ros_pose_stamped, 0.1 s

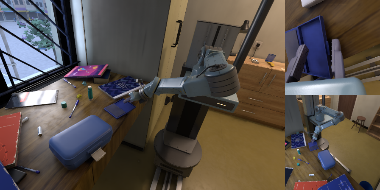R 335 -357 17, 4 -70 -71, -87 32 -38, 45. Base. Camera 1010 -90 527, -81 -24 -54, -35 93 11
pose: {position: {x: 0.3349, y: -0.3566, z: 0.0170}, orientation: {x: 0.472, y: -0.795, z: 0.339, w: 0.173}}
gripper: {position: 0.0450}
base: {forward: 0.0000, left: 0.0000, turn_left: 0.000}

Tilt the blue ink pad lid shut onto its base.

pose: {position: {x: 0.3410, y: -0.3586, z: 0.0140}, orientation: {x: 0.473, y: -0.795, z: 0.339, w: 0.173}}
base: {forward: -0.0002, left: 0.0000, turn_left: 0.000}
